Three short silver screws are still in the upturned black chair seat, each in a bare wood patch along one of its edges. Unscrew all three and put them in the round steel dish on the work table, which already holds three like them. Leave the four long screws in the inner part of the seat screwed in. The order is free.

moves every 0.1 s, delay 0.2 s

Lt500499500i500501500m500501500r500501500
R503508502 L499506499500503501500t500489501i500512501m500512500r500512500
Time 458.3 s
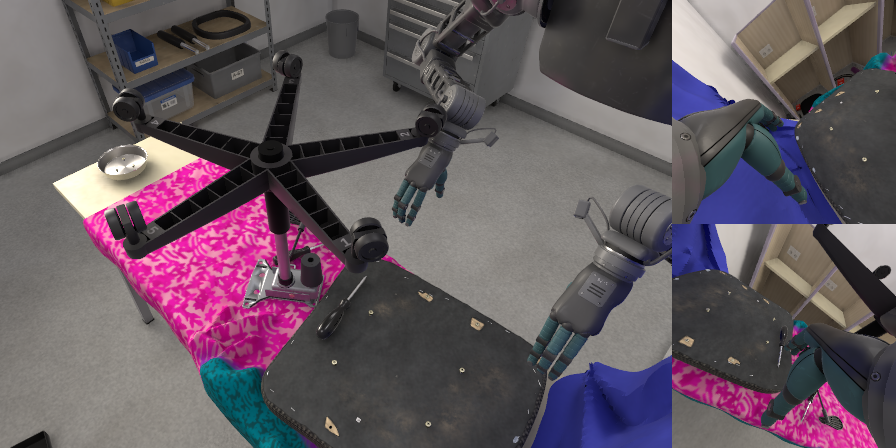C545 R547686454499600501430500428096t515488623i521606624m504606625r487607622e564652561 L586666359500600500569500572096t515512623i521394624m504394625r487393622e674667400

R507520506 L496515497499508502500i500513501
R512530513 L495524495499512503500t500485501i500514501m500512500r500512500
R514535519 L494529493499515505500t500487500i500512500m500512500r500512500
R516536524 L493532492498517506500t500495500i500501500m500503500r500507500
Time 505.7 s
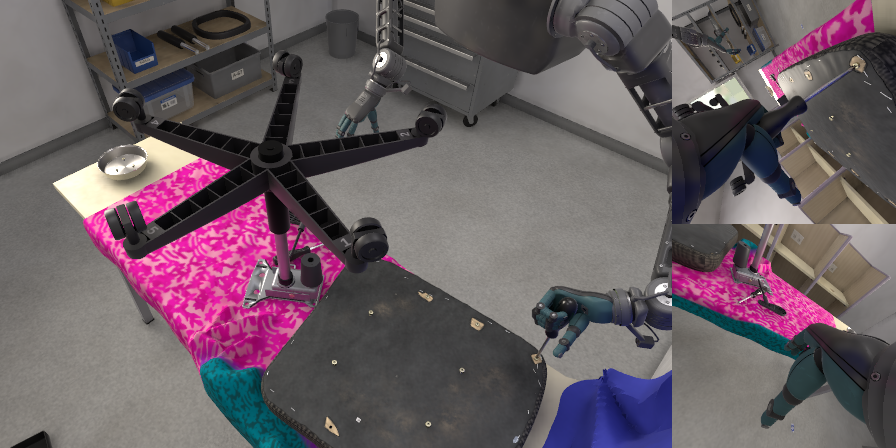C545 R517718560499600500420500440096t515488623i521606624m504606625r487607622e539616649 L592696381417522449546477414030t507511623i520465572m506466571r491470566e678647458

L504502494500482500500
L505502494500481500500
L505502495500481500500
L507502495500480501500
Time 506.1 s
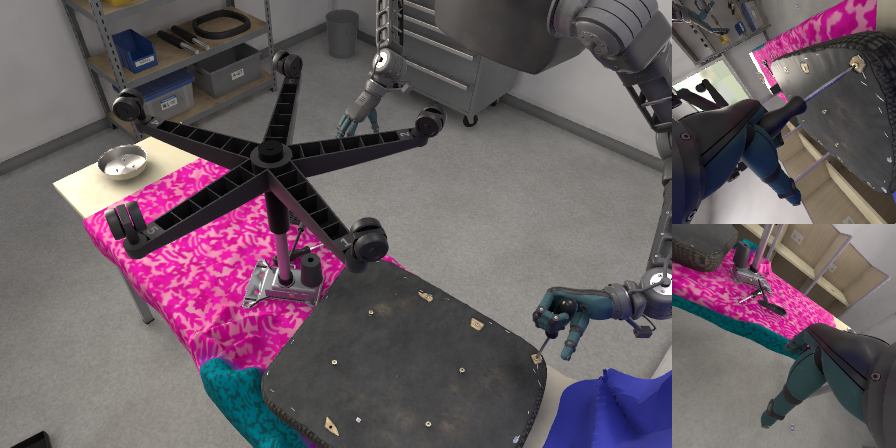C545 R517718560499600500420500440096t515488623i521606624m504606625r487607622e539616649 L594696378427523435561477424030t507511622i520465572m506466571r491470566e678648465

L508502494500480501500
L506502496499481500500
L506502497499481500500
L508502498499481501500
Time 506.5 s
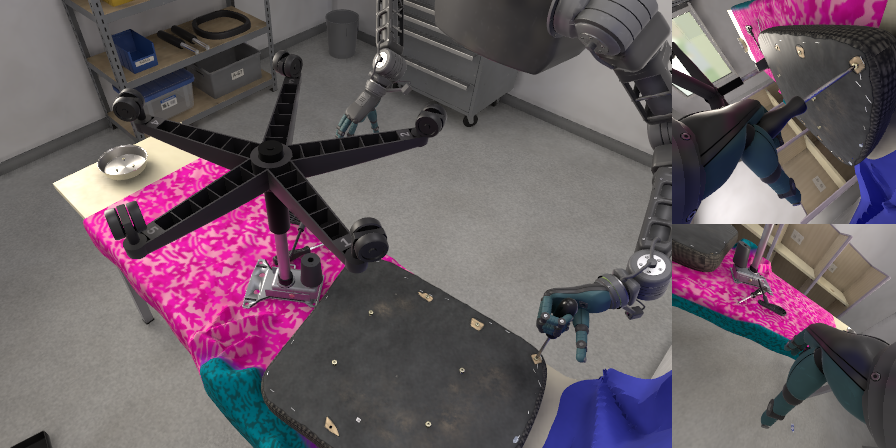C545 R517718560499600500420499440096t515488623i521606624m504606625r487607622e539616649 L597696375448523418580477444030t507511622i520465572m506466571r491470566e678649474

L509502498499481501500
L509502498499480500500
L508502498499480499500
L507502498499481499500
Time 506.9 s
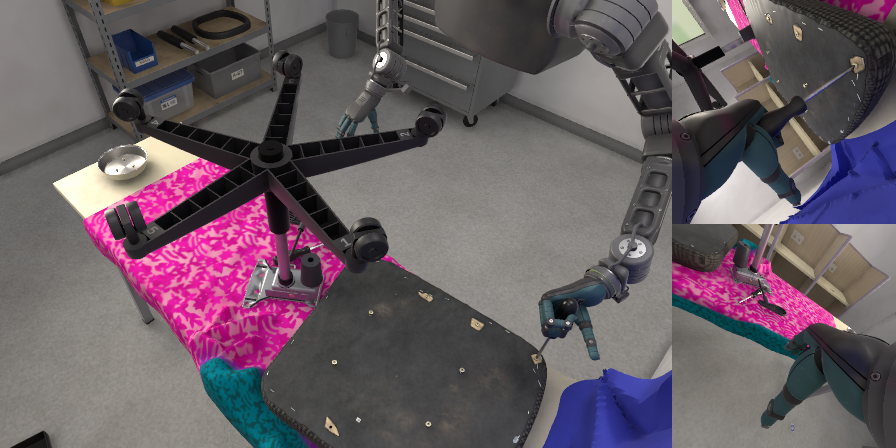C545 R517718560499600500420499440096t515488623i521606624m504606625r487607622e539616649 L601696373473523406592477468030t507511622i520465572m506466571r491470566e678648481

L509501498499481500500
L510501500498481500500
L508501502498480500500
L508501502499480499500
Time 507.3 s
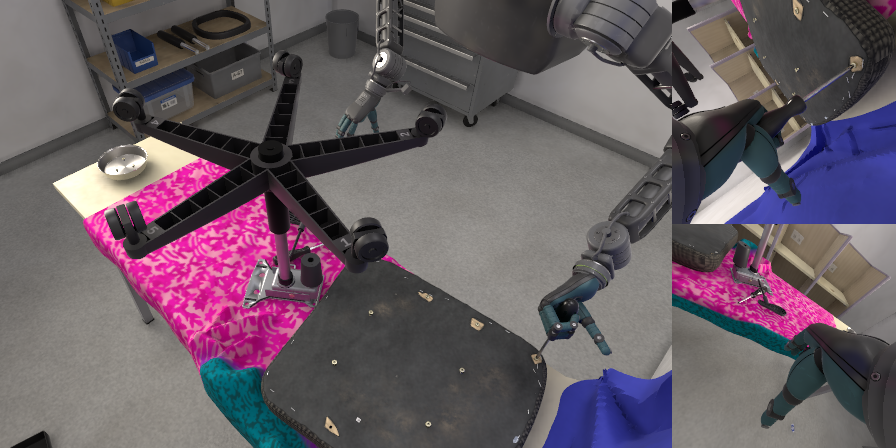C545 R517719560499600500420499440096t515488623i521606624m504606625r487607622e539616649 L606696371500523403597477494030t507511622i520465572m506466571r491470566e688636469

L509501501499481499500
L508501502499481499500
L507500503499481499500
L507500502499482499500
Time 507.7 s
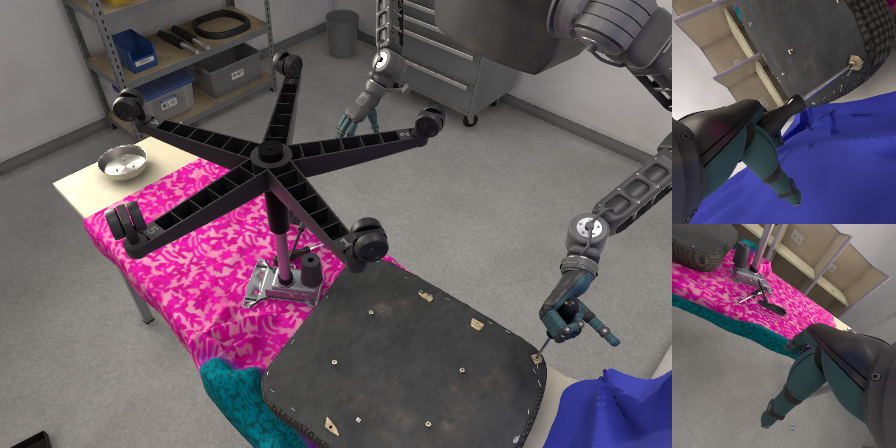C545 R517718560499600500420499440096t515488623i521606624m504606625r487607622e539616649 L610696372524522406595477519030t507511622i520465572m506466571r491470566e686640469

L504501502499489499500
hold
hold
L502501499500500500500
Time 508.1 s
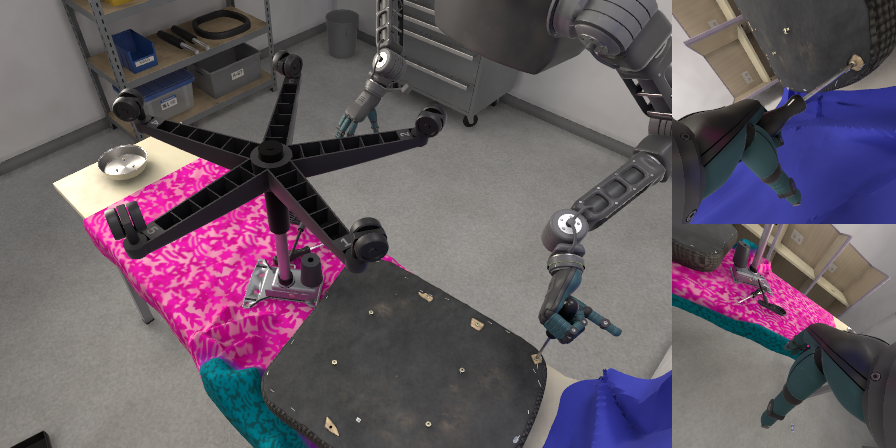C545 R517718560499600500420499440096t515488623i521606624m504606625r487607622e539616649 L614696374548522415587477544030t507511622i520465572m506466571r491470566e679647474

hold
hold
L500501500
L499501500
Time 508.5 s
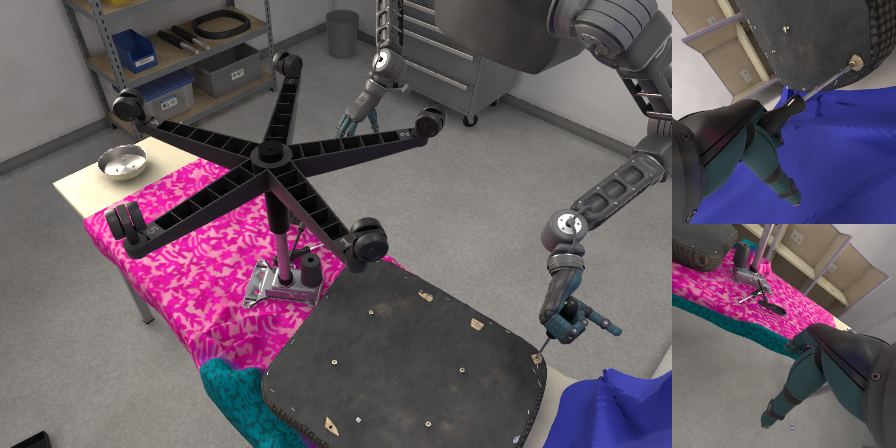C545 R517718560499600500420499440096t515488623i521606624m504606625r487607622e539616649 L614696374549522416586477545030t507511622i520465572m506466571r491470566e679647474

L498502500499499499500
L501503501499493499500
L503503503499487499500
L506503505500483499500
L507503506499482499500
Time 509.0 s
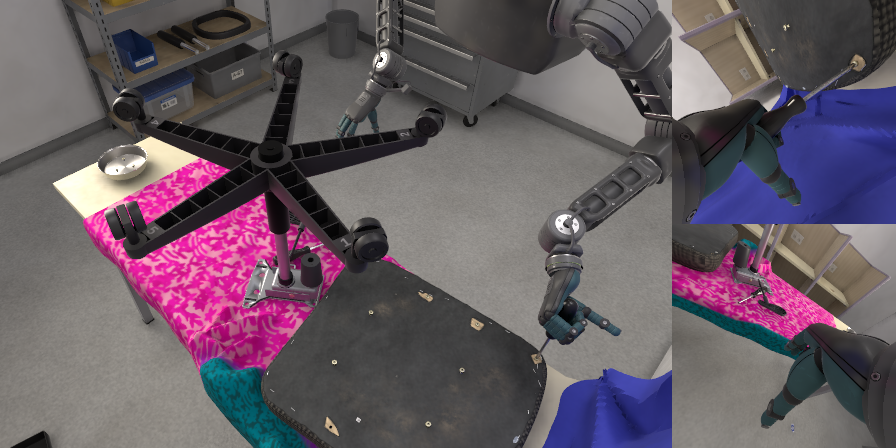C545 R517718560499600500420499440096t515488623i521606624m504606625r487607622e539616649 L614696374553522418584477548030t507511622i520465572m506466571r491470566e677649474

L506502506499482499500
L505502507499482499500
L504502507499482499500t496499500
L504503507500481499500t494498499
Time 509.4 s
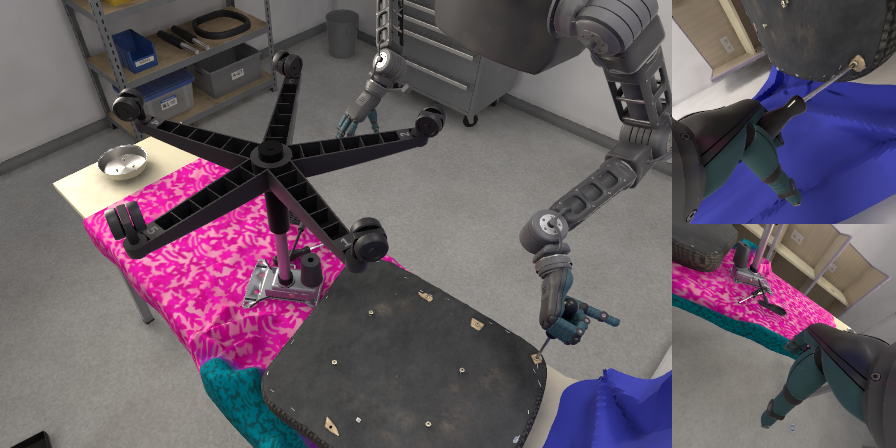C545 R517719560499600500420499440096t515488623i521606624m504606625r487607622e539616649 L618696376571522434570477568031t507511622i520465573m506466571r491470567e668657478

L504503507500481499500t492497499
L503503508500481499500t494496499
L503502509499481499500t496490502
L503502509499482499500t498490502
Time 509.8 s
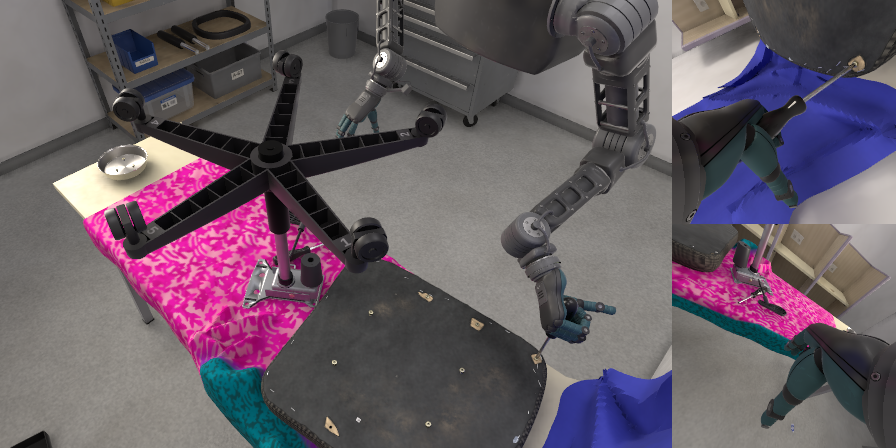C545 R517718560499600500420499440096t515488623i521606624m504606625r487607622e539616649 L621696379586522454551477583031t502511621i520464573m506465571r491469567e656664481

L502502505500488499500
hold
Lt499498500
Lt498500500
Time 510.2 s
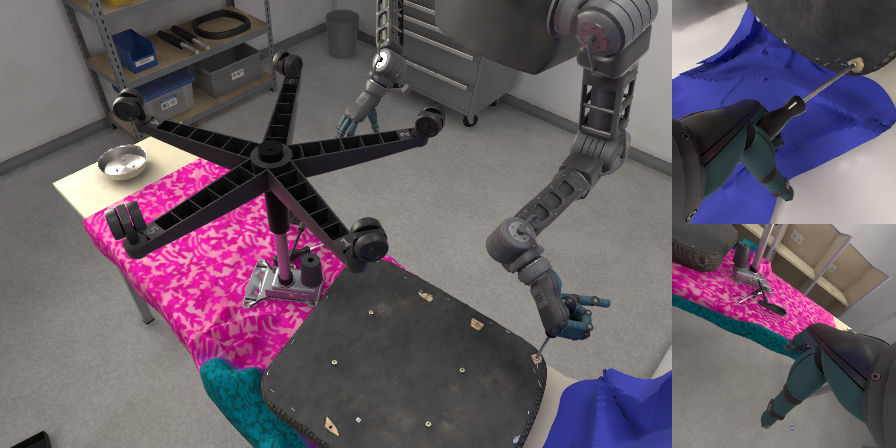C545 R517718560499600500420499440096t515488623i521606624m504606625r487607622e539616649 L622697383594522473532477592023t500503623i520464573m506465571r491469567e646668481

L499502501499499499500t499498500i500501503m500500505r500500505
Li500501504m500499507r500499507
Lm500498507r500499507
Li500501504m500499506r500498507
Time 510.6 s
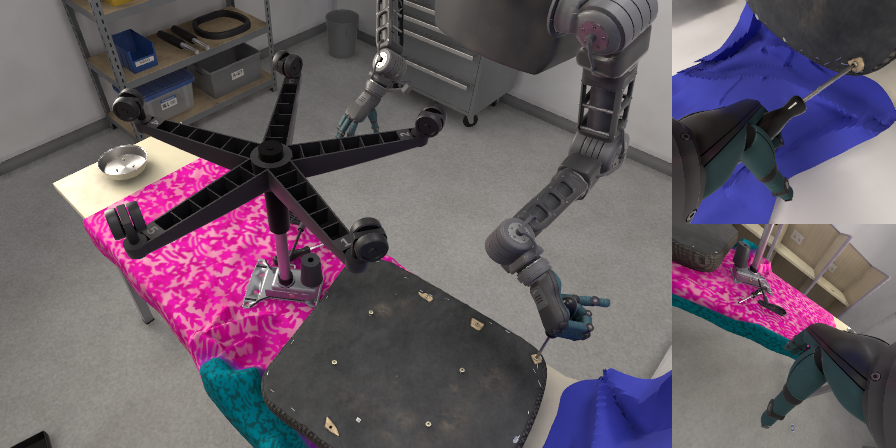C545 R517718560499600500420499440096t515488623i521606624m504606625r487607622e539616649 L622697383594522474531477592023t499503623i520465574m506465574r491469569e646668481

Lm500502503r500501504
Li500501503m500503501r500502502
Li500502502m500503501r500503501
Li500502502
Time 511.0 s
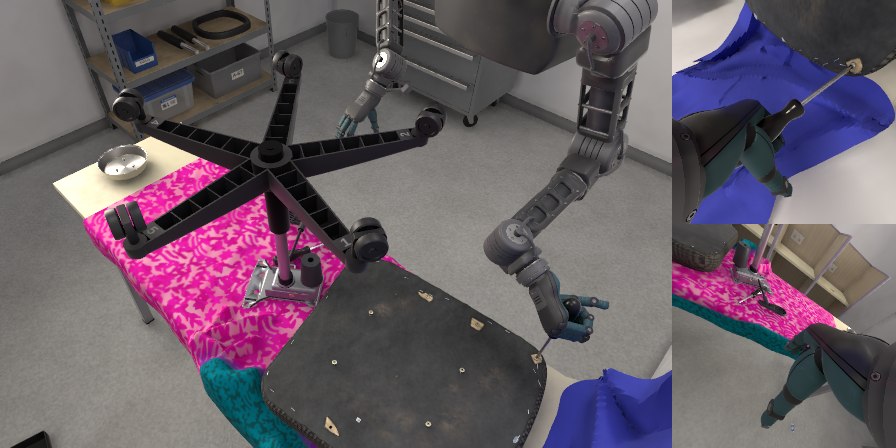C545 R517718560499600500420499440096t515488623i521606624m504606625r487607622e539616649 L622697383594521475530477593019t499500623i520466579m506465581r491468577e645668481

L500500500i500501502
Li500501503m500500501r500499500
Li500501503
Li500501503
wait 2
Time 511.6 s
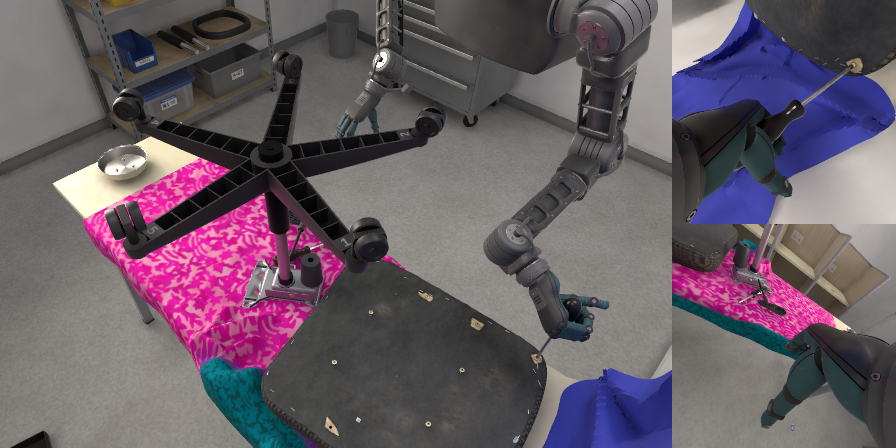C545 R517718560499600500420500440096t515488623i521606624m504606625r487607622e539616649 L622697383594521475530477593017t499500623i520469584m506467582r491470578e645668481

Le494501506
Le487502512
Le484502515
L498500496500509500500e500497513
L495500489499527501500
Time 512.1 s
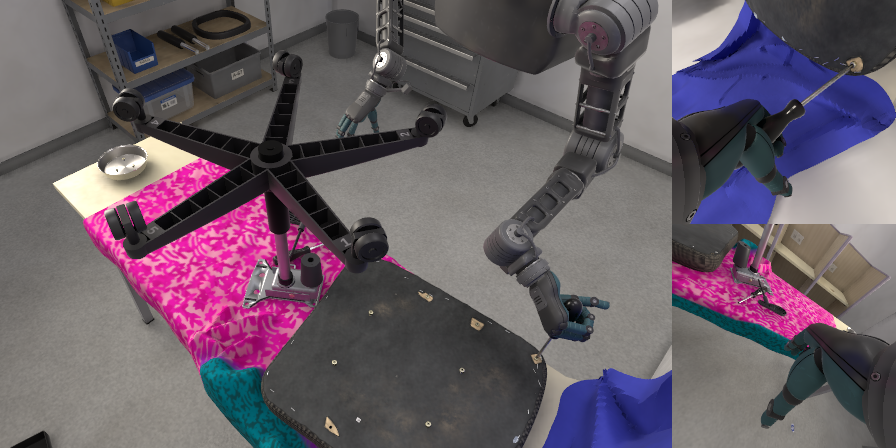C545 R517718560499600500420500440096t515488623i521606624m504606625r487607622e539616649 L622697383594521475530477593017t499500623i520469585m506467582r491469578e642668483

L493500485499541501500
L490500485500546500500
L484500487500548500500
L481499490499548501500e565454472
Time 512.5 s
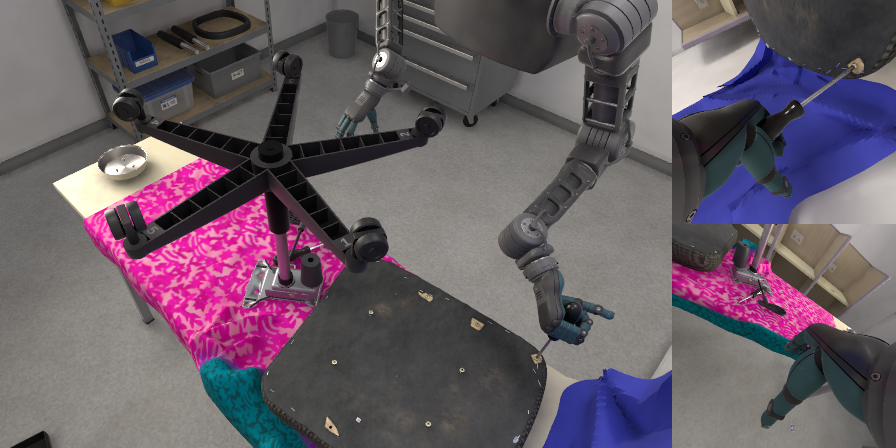C545 R517718561499600500420500440096t515488623i521606624m504606625r487607622e539616648 L620697378581521445559478578017t499500623i520469585m506467582r491469578e654663487

L483499494500545501500
L484500497500538500500
L484500499500533500500
L485501502501532500500e491509515
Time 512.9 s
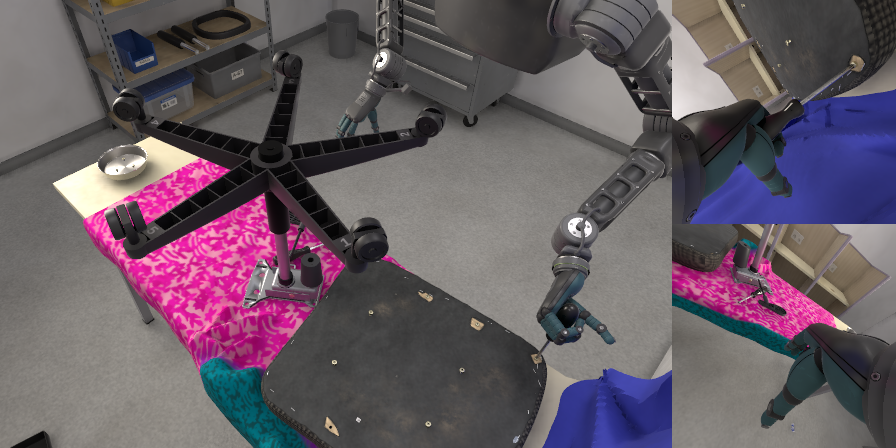C545 R517718560499600500420500440096t515488623i521606624m504606625r487607622e539616649 L610697372528521406595478523017t499500623i520469585m506467582r491469578e681646477

L486500504501535500500e487513510
L485499506500538501500e493508490
L484497507499541501500
L484498510499545501500
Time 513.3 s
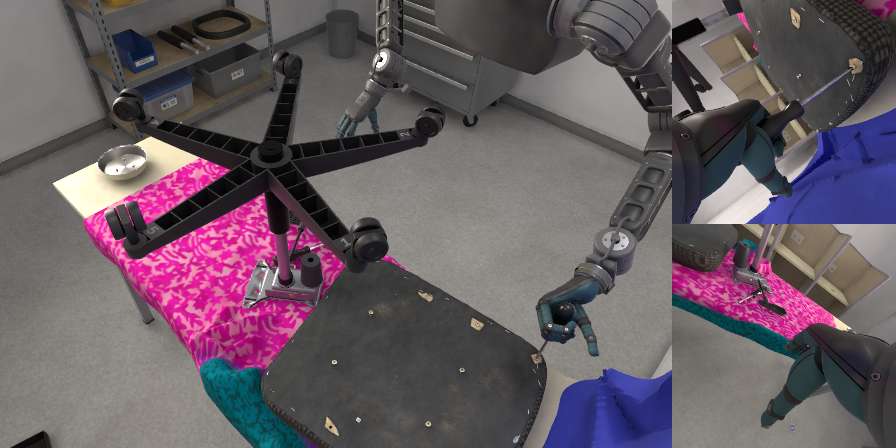C545 R517718561499600500420500440096t515488623i521606624m504606625r487607622e539616649 L602697373481522405594477475017t499500623i520469585m506467582r491469578e680646480

L485498513499547500500
L487497515499546500500
L492498511500532500500
L497499504
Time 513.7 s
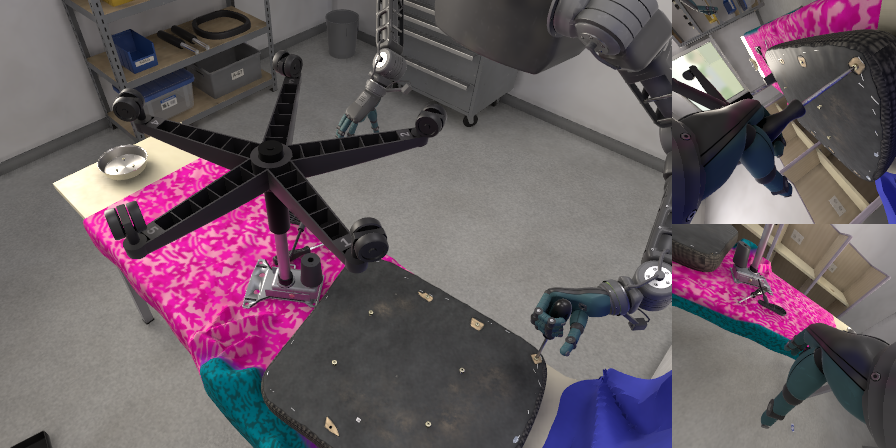C545 R517718560499600500420500440096t515488623i521606624m504606625r487607622e539616649 L593697378427521435561477424017t499500623i520469585m506467582r491469578e681645463

L499501502500503500500
L499500501500501500500
hold
hold
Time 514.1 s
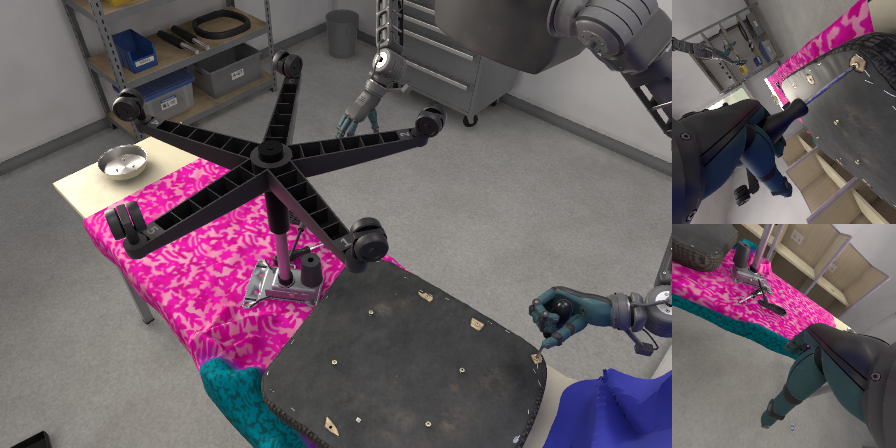C545 R517718560499600500420499440096t515488623i521606624m504606625r487607622e539616649 L591697382412521458538477410017t499500623i520469585m506467582r491469578e679643451

hold
Li499500496m500502493r501502492
Lm500502492
Li499500496r501502492
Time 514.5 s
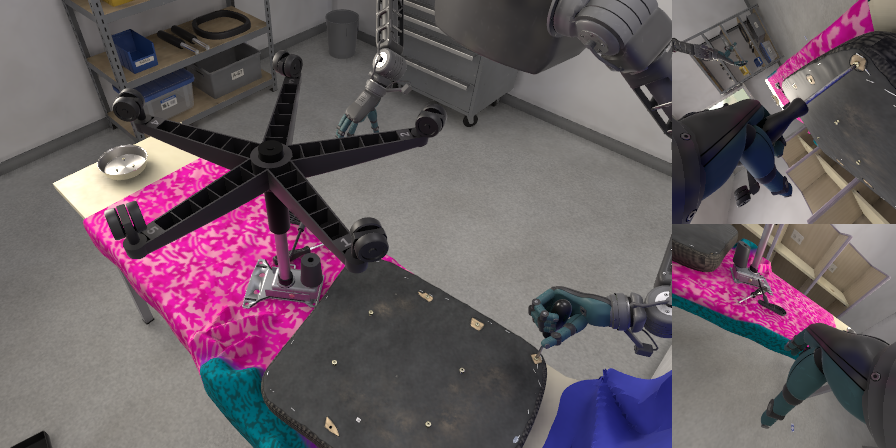C545 R517718560499600500420500440096t515488623i521606624m504606625r487607622e539616649 L591697382412521458537477410017t499500623i520469585m506467582r491469578e679643451

Li500499496m500499495r500500495
Lr499500495
Li500499497m500498497r499500495
Li500499497m499498497r499500494
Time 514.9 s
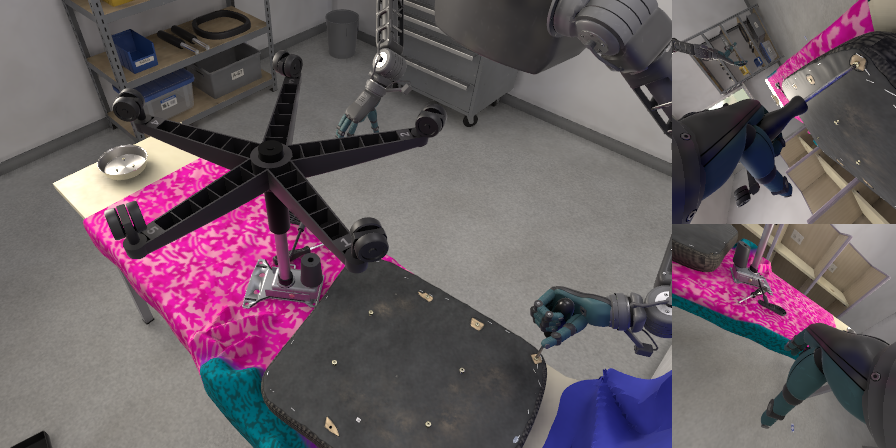C545 R517718560499600500420500440096t515488623i521606624m504606625r487607622e539616649 L591697382412521458537477410016t499500623i519469580m506469574r492471569e679643451

L500500500i500499497
Li500499497m499498497
Lt499500500i500499497r500499496
Li500499497
hold
L500500499500497500500
L503501494500485500500i501498498
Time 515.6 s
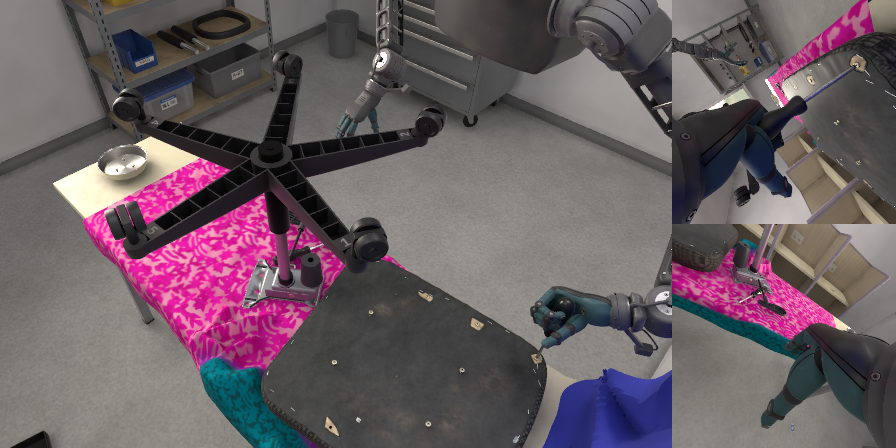C545 R517718560499600500420500440096t515488623i521606624m504606625r487607622e539616649 L591697382412522458537478410018t498500623i519466573m505466571r491471566e679643451

L506502489500472500500
L509503489500465500500
L511503489500463500500
L513503491500462500500
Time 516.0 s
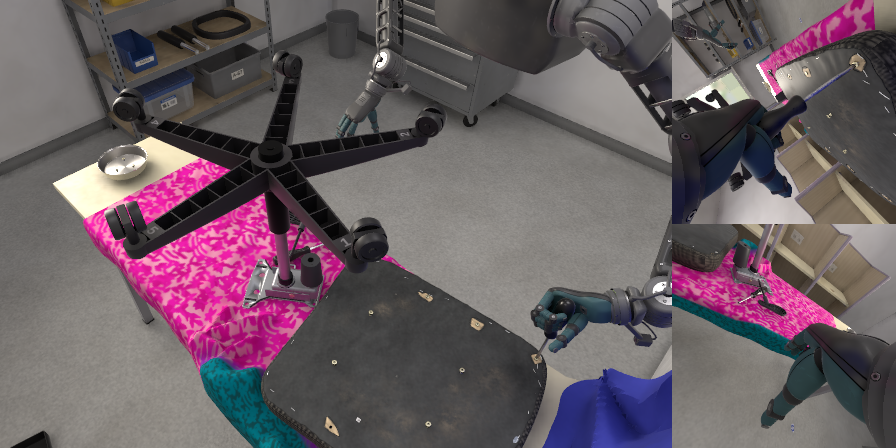C545 R517718560499600500420500440096t515488623i521606624m504606625r487607622e539616649 L592697379422522441555477420020t498500623i520465573m505466572r491471567e681644459

L514503493500462501500i500500498
L515504495500463501500
L515504496500464500500
L516504499499464500500
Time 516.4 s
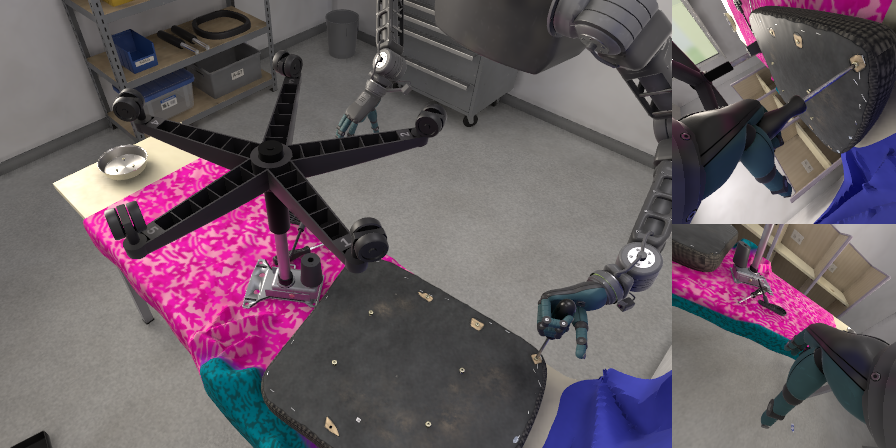C545 R517718560499600500420500440096t515488623i521606624m504606625r487607622e539616648 L598697373458522412585477453020t498500623i520465573m505466572r490471567e680646476

L517504501499463500500e495506503
L516504504499463500500
L514504506499463499500
L514505508499462499500e458536521
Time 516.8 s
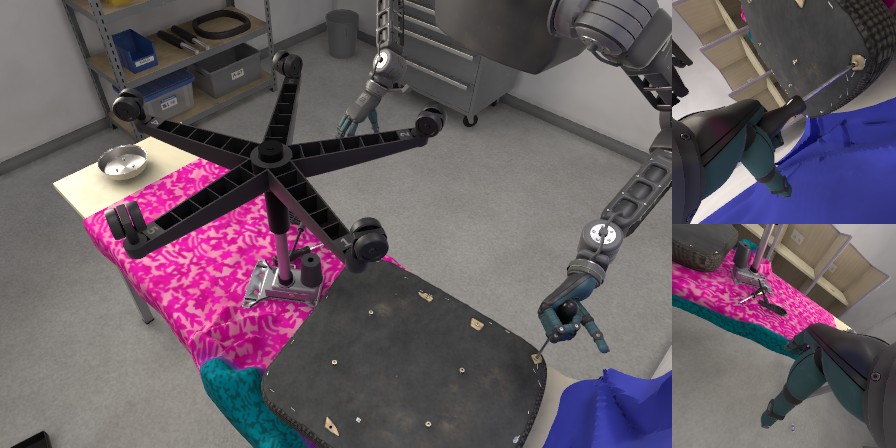C545 R517719560499600500420500440096t515488623i521606624m504606625r487607622e539616648 L608696371514522404597478509020t498500623i520465573m505466572r490471567e683643476

L513505510499462499500e460531506
L512505512499462499500e461528496
L511505513500462498500e462526486
L509505515500463498500e464523476
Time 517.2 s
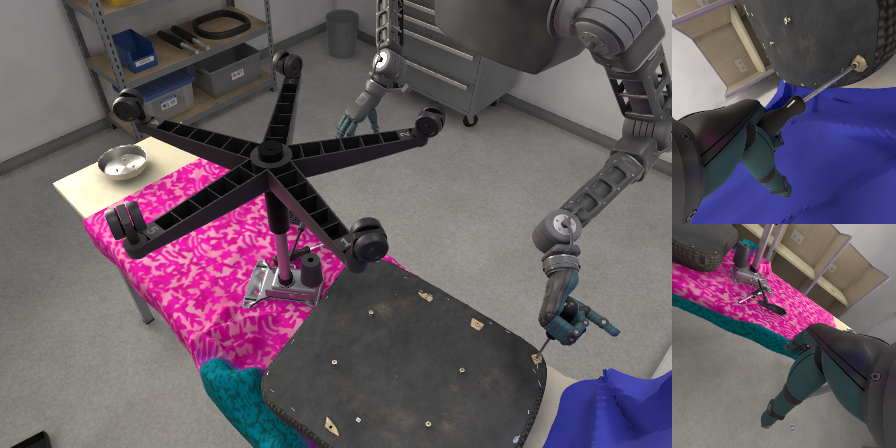C545 R517718560499600500420499440096t515488623i521606624m504606625r487607622e539616648 L616696374562523425579478558020t498500623i520465573m505466572r490471567e669655482

L507504515500464498500e464520475
L504504511499476498500e472514485
L500504506499490497500
hold
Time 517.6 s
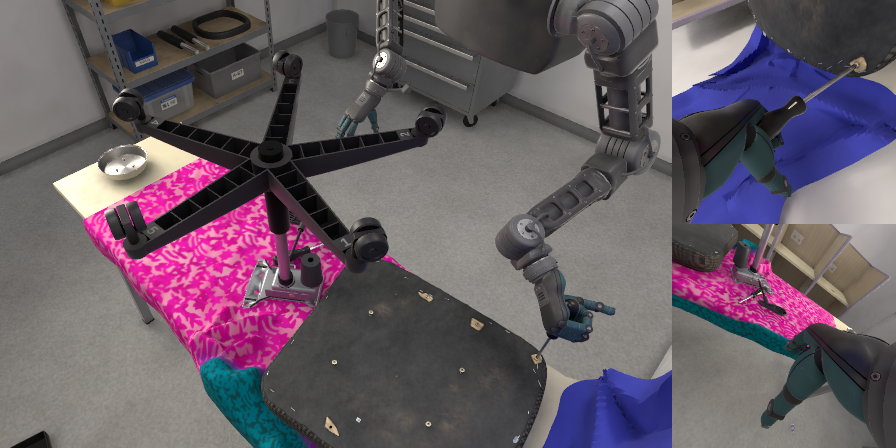C545 R517719560499600500420499440096t515488623i521606624m504606625r487607622e539616648 L622697381591524467538478590020t498500623i520465573m505466572r490471567e656664474

L500504501500499498500
Li500501503m500500505r500500506
Li500501504m500499507r500499507
Li500500504m501498507r500499508
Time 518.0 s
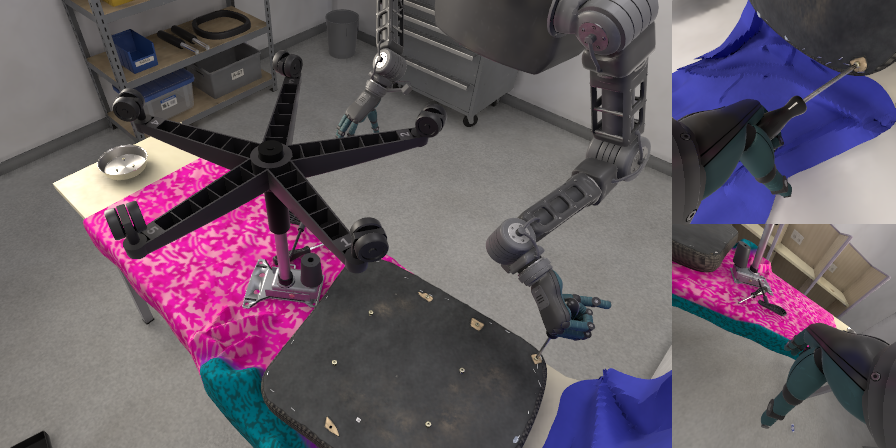C545 R517718560499600500420499440096t515488623i521606624m504606625r487607622e539616649 L622696383594523475530478593019t498500623i520465573m504466572r490471567e652666473

L499502500i501500504m501499506r500498508
Li500501503m500502503r500501504
Li500502502r501501503
Li499502502m500502501
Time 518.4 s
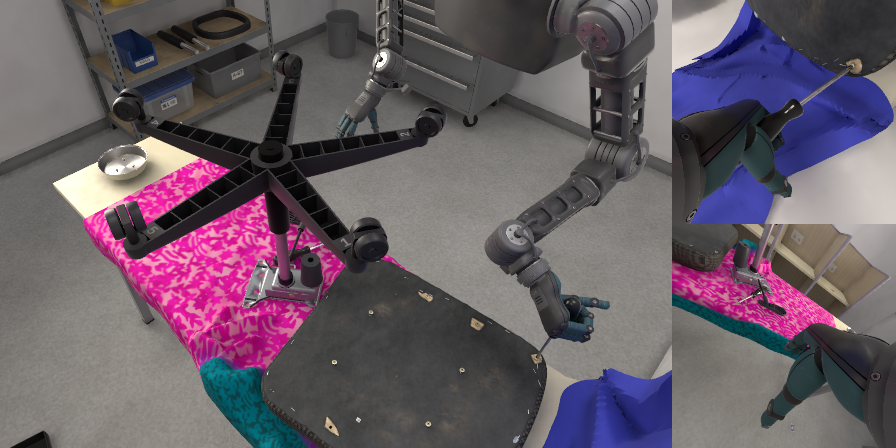C545 R517718560499600500420500440096t515488623i521606624m504606625r487607622e539616649 L622698383594522475530478593020t498500623i520466577m505464579r490470575e652666473

Li500502502r500501500
Li500501503r500500499
Li500501503
Li500500503
Lr500499500
hold
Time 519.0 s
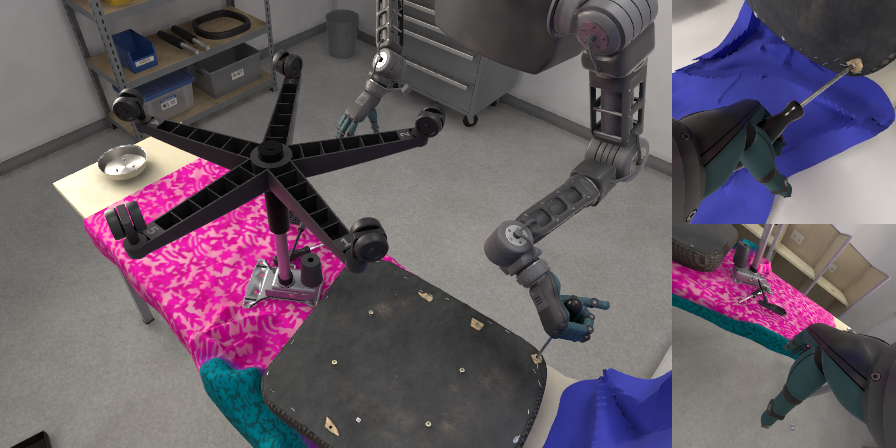C545 R517718560499600500420500440096t515488623i521606624m504606625r487607622e539616649 L622697383594522475530478593017t498500623i520469583m505467582r491471577e652666473

Li500500501
Le494502508
L499500500e486505517
Le481506522
Le479505523
L500500499500501500500e481503521
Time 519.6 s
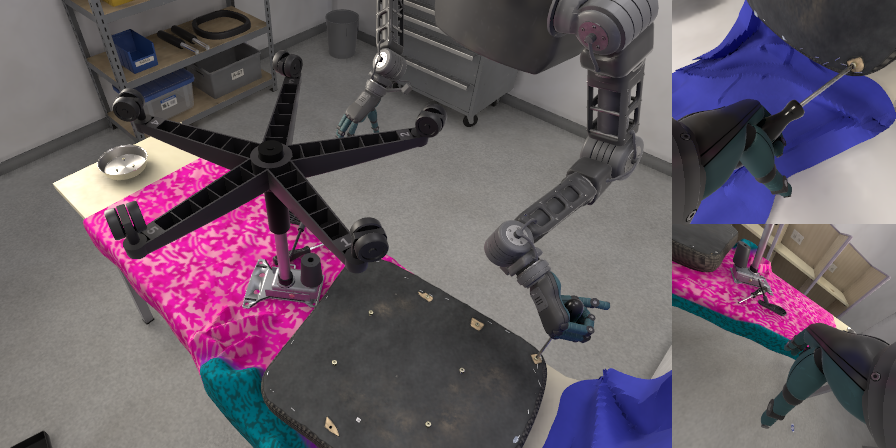C545 R517718560499600500420500440096t515488623i521606624m504606625r487607622e539616648 L622697383594522475529478593017t498500623i520469585m505467582r491470578e649667476

L497499494500514500500e513494511
L494498488500533500500e553480502
L493499486500544499500e573467495
L488500487500547500500e569462492
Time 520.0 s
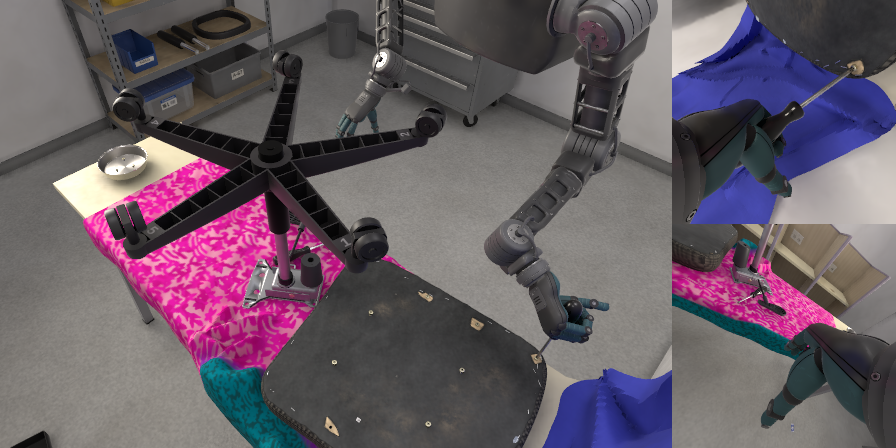C545 R517718560499600500420499440096t515488623i521606624m504606625r487607622e539616649 L621697382592522468536478590017t498500623i520469585m505467582r491470578e645667484

L483500488500547501500
L481499491499548501500
L483499495500544501500
L485500499500536501500
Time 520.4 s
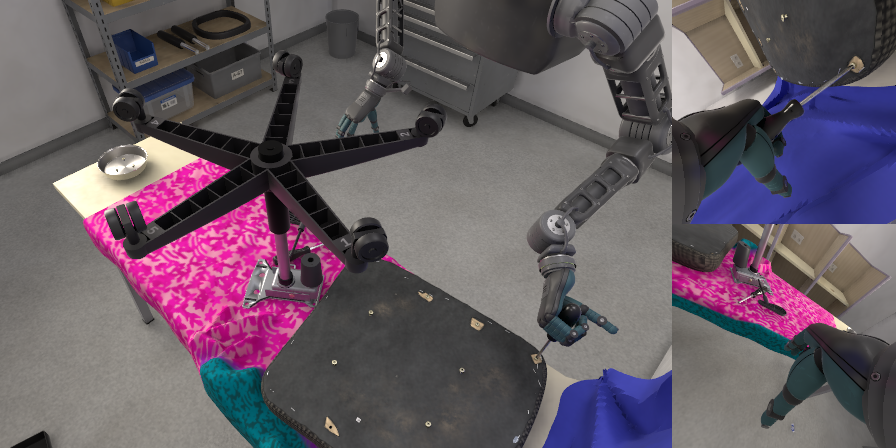C545 R517718560499600500420499440096t515488623i521606624m504606625r487607622e539616649 L614697374554521418584477549017t498500623i520469585m505467582r491470578e673653480

L485500500500531500500
L486502502501531500500e486513519
L486501503500534500500e486514510
L485499506500536501500e494507488
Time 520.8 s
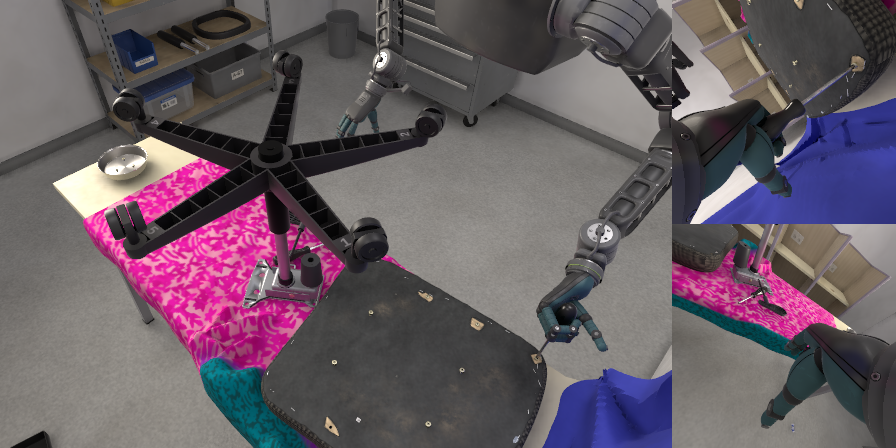C545 R517718560499600500420500440096t515488623i521606624m504606625r487607622e539616649 L606696372507521403597478503017t498500623i520469585m505467582r491470578e683643477

L484497507499540501500e503500467
L484497510499545500500e503496451
L485498514499548500500
L487498516500548500500
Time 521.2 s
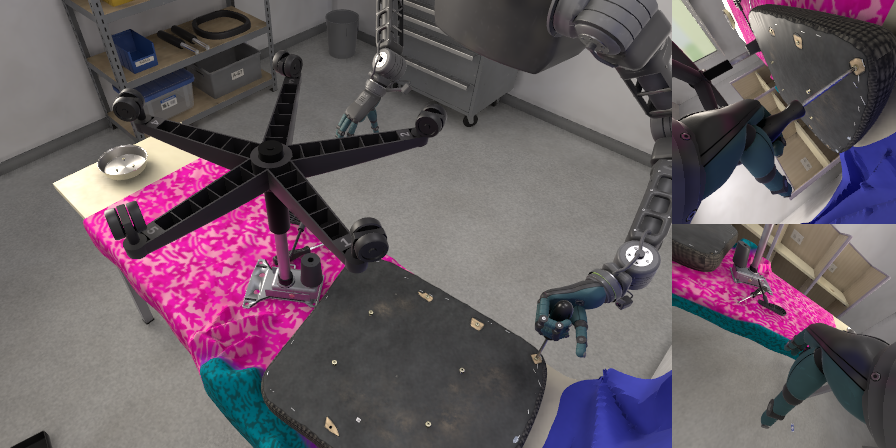C545 R517718560499600500420500440096t515488623i521606624m504606625r487607622e539616649 L598697375453522415583477448017t498500623i520469585m505467582r491470578e680646474

L492498512500535500500
hold
hold
L500501502501501500500
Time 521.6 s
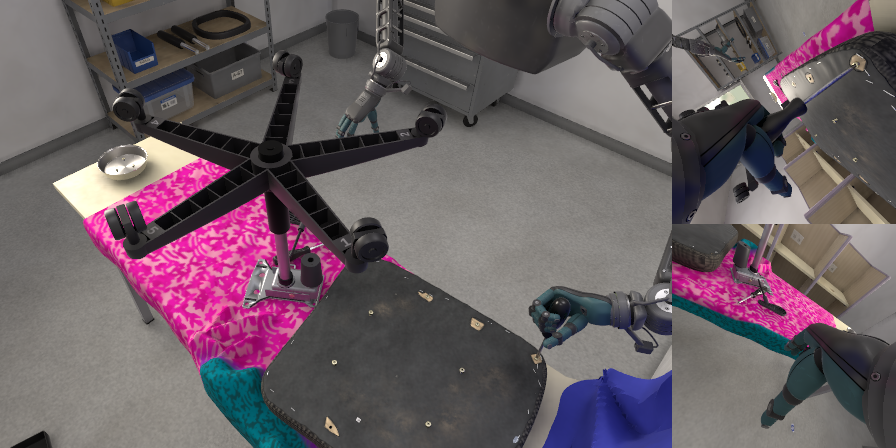C545 R517718560499600500420499440096t515488623i521606624m504606625r487607622e539616649 L591696382411521459537477410017t498500623i520469585m505467582r491470578e679643451

hold
L500500499500500500500
hold
Li500500496m500501494r500501494
